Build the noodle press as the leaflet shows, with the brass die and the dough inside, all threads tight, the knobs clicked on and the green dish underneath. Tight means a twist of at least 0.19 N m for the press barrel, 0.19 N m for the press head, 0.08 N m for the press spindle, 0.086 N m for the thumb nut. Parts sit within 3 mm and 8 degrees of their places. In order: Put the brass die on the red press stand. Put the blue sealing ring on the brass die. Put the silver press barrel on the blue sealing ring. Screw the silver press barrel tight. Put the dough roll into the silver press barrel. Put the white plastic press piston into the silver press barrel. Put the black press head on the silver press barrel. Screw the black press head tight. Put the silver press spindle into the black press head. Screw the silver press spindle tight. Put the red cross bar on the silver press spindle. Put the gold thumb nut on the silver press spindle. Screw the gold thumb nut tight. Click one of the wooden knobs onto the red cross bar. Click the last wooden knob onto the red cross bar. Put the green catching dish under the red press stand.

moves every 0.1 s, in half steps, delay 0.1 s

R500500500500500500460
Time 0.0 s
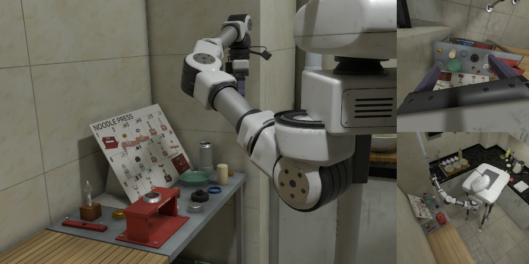C514 R529551556500600499497499400110e499522477

R492504497500498500460
R480510491500494500460
R455520481500486500500
R431532470500478500465
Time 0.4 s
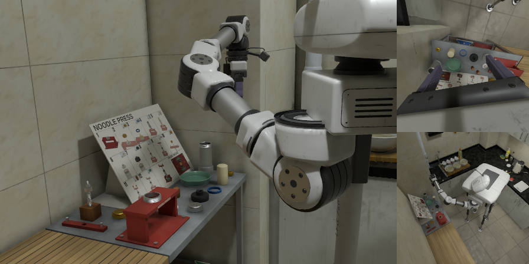C514 R527552555500600499500499400093e498522476

R411540460500472500500
R401544456500468500500
R397546456500468500500
R397548456500468500500
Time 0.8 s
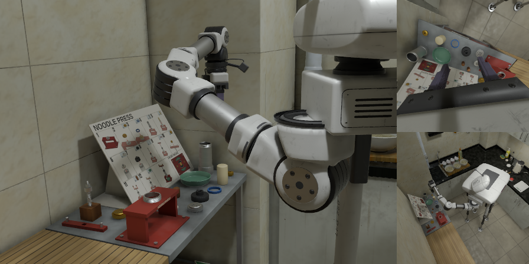C514 R508561547500600500520500402065e484525465

R397548456500468500500
R396548453500466500500
R396548453500466500500
R398546454500468500500
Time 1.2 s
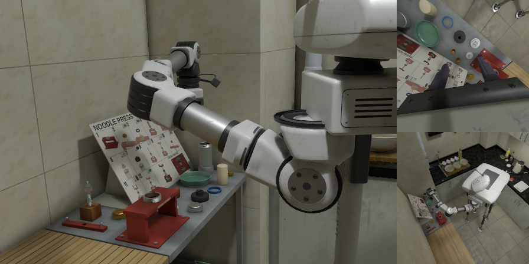C514 R487571537500600500543500410065e472529452

R397546456500468500500
R397548456500468500500
R397548456500468500500
R395548455500466500500
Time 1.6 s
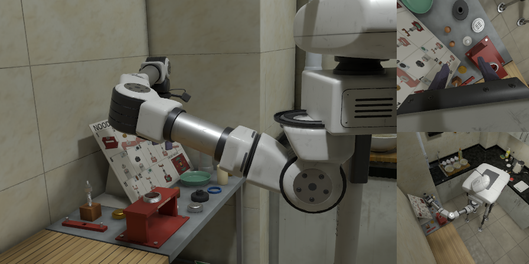C514 R465581528500600500563500422065e465534440

R400552455500468500500
R403558458500470500500
R414572463500474500500
R428590467500476500500
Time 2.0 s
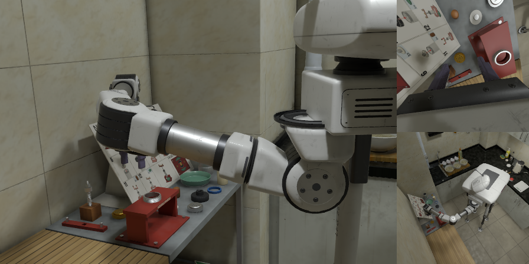C514 R445592519501600500579500438065e461540431

R448602477499484502500
R469604486499490502500
R485586494
R494558498502498501500
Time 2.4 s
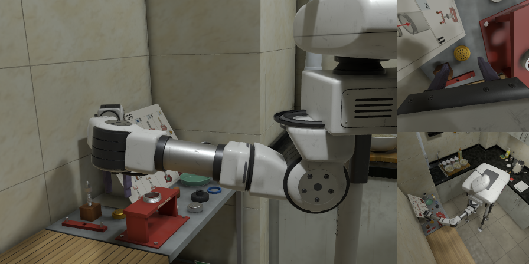C514 R435613515500600499585499447065e458550428

R500532500
R500514500
hold
hold
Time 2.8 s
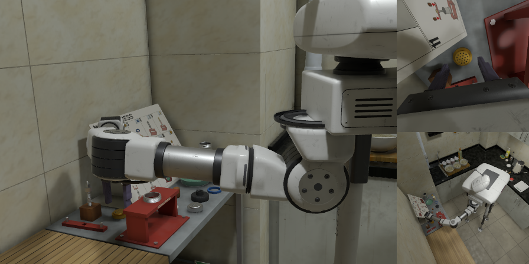C514 R435619514500600500585500447065e457554427

R502502501
R503516502
R505530506
R504538505
R501536503
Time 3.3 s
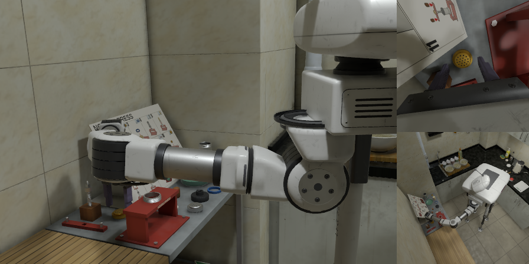C514 R436622515500600500585500447065e457556428

R500524500
R502510501
hold
R500500500500500500478
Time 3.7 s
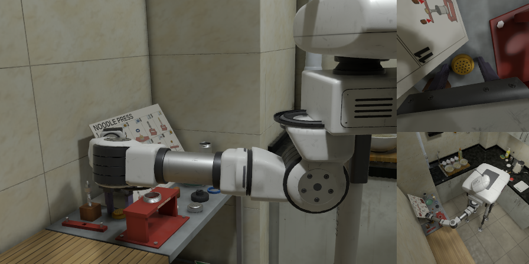C514 R436627515500600500585500447065e457558428

hold
hold
hold
hold
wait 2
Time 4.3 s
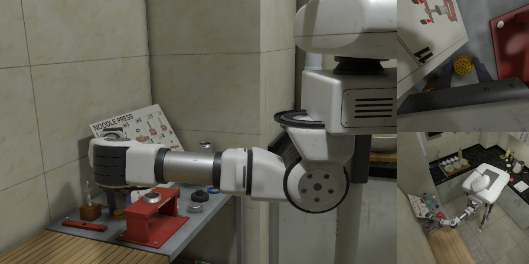C514 R436628515500600500585500447048e457558428

hold
R500500500500500500493
R500500500500500500504
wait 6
R500496500
R500486500e500486500
R500470500e500470500
R500454500e500456500
R500444500e500450500
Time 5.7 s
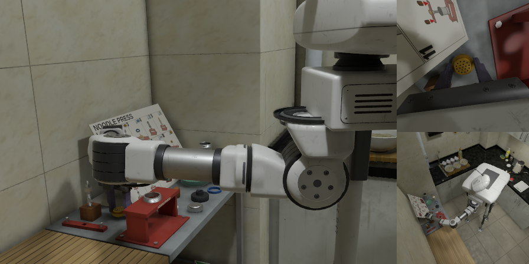C514 R436626515500600500585500447048e457555428

R500444500e500450500
R500452500e500454500
R502458501e500458500
R500454500e500456500
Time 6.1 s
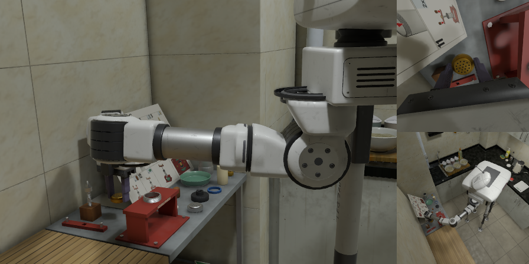C514 R436614515500600500585500447048e457545428

R500458500e500460500
R500462500e500464500
R500466500e500464500
R500464500e500462500
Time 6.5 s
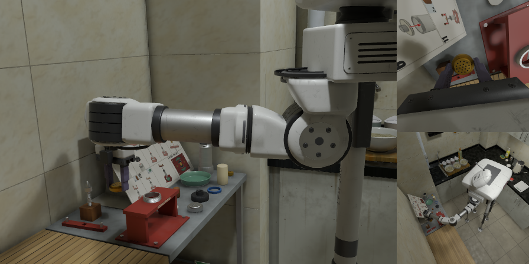C514 R436605515500600500585500447048e457537428

R500466500e500464500
R500478500e499472502
hold
hold
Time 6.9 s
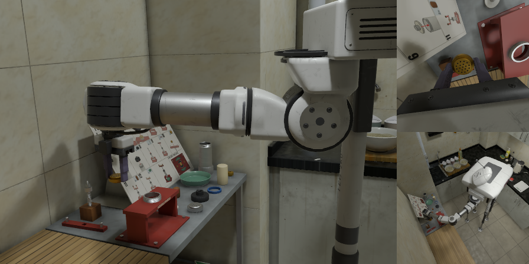C514 R436599515500600500585500447048e457530428

hold
hold
hold
R510492492500500500490
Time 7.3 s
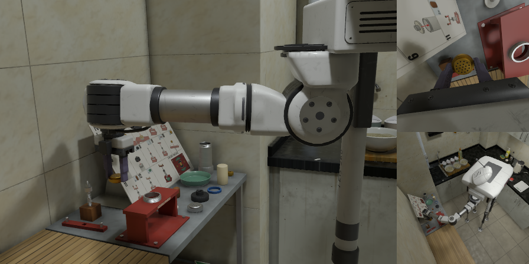C514 R436599515500600500585500447048e457530428

R522488481
R541480465
R558474450
R572470438
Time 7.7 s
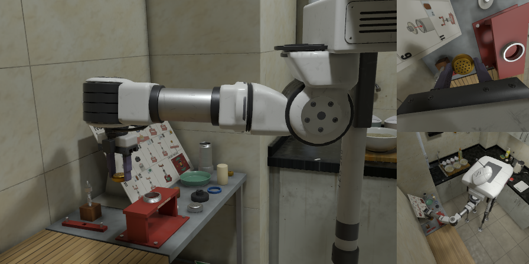C514 R440597512500600500585500447048e457528423

R577470434
R575482437
R565498445
R541514465498500499500
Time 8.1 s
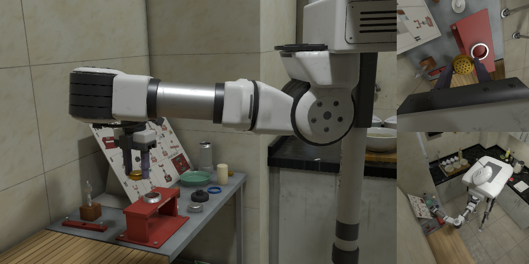C514 R455592499499600501585501447048e456523409

R517520485
R504518498
hold
hold
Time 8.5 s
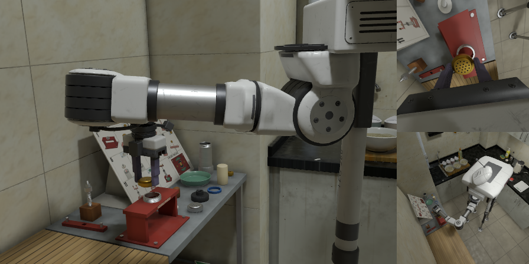C514 R461595494500600500585500447048e456523405

hold
R506508502
R512518501
R514524500
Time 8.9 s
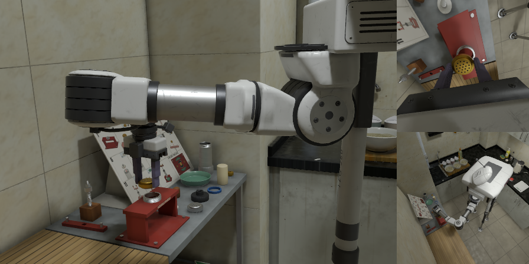C514 R461597495500600500585500447048e456524405

R513522499
R509520501
R504516501
R500514500
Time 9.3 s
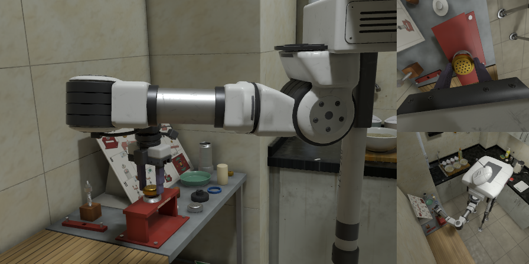C514 R464601495500600500585500447048e456526406

R500510500
R500506500
hold
hold
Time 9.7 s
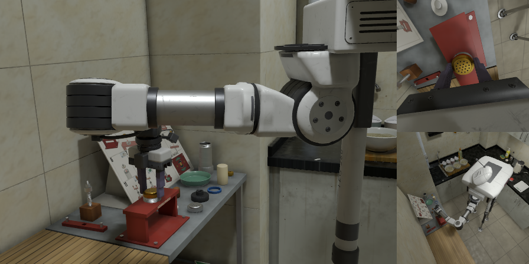C514 R464604495500600500585500447048e456527406

hold
R500500500500500500513
hold
hold
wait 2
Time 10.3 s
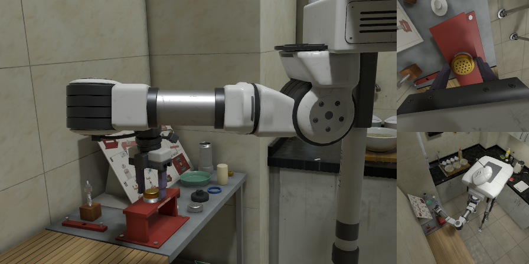C514 R464604495500600500585500447061e456527406

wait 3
R500482500
R501460503500500500504
R512432518500496500500
R527422538500492500500
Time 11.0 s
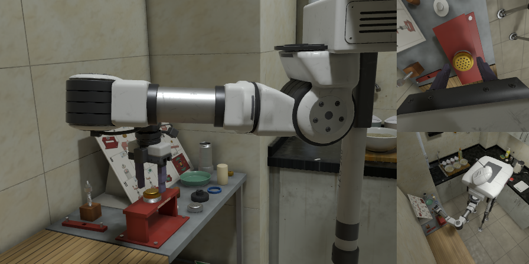C514 R464600495500600500585500447061e456525406

R547456569500488500500
R563504592500484500500
R571536602500484500500
R569546601500484500500
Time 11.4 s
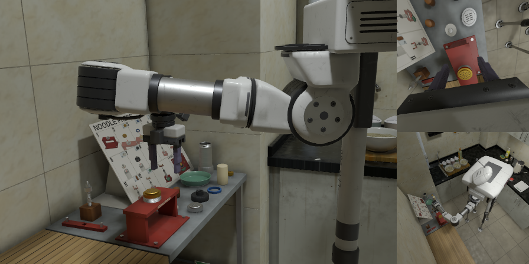C514 R474592510500600500590500456065e457521419

R569548601501482498500
R569548601501482498500
R569550601502482501500
R569550601502482501500
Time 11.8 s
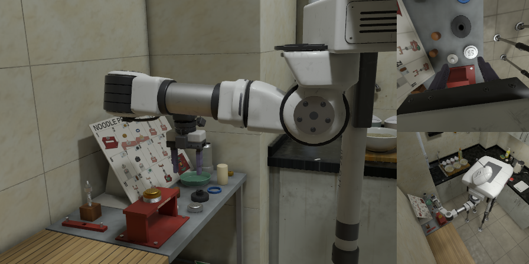C514 R488602531500600499595499468065e462527443

R569548601502482501500
R567550600503484499500
R561558591503486499500
R550566576500486500500
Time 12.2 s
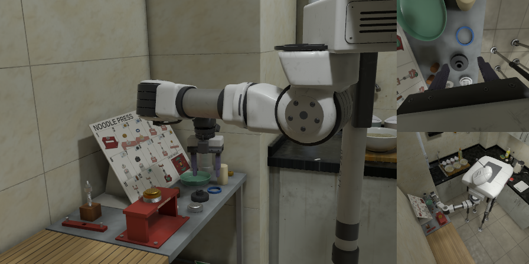C514 R503612552500600500598500479065e474534465

R529558546
R511544520
R501526503
R497512501
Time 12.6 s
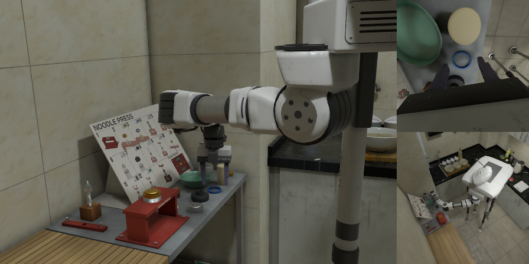C514 R508623560500600499599500484065e485542476

hold
R498502499
hold
hold
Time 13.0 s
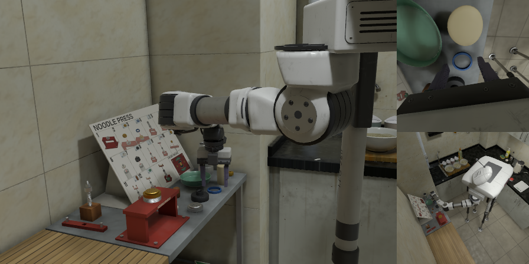C514 R508624560500600499599500484065e485543476

R498508499
R496516499
R496522499
R500520500
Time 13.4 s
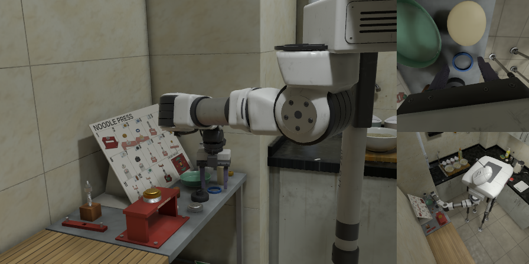C514 R507626560500600500599500484065e485543476

R500512500
hold
hold
R500500500502500501479
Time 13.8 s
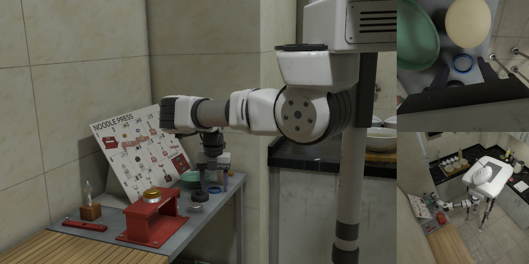C514 R507628560500600499599500484065e485545476

hold
hold
hold
hold
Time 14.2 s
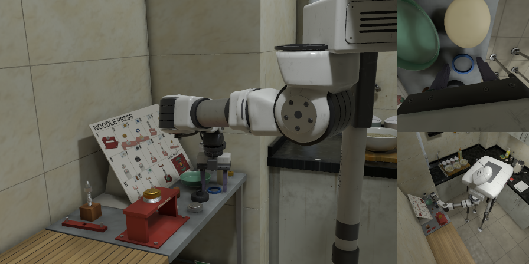C514 R507628560499600500599501484054e485545476

hold
hold
R500500500500500500495
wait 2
R500482500500500500504
R498460496
R490430483
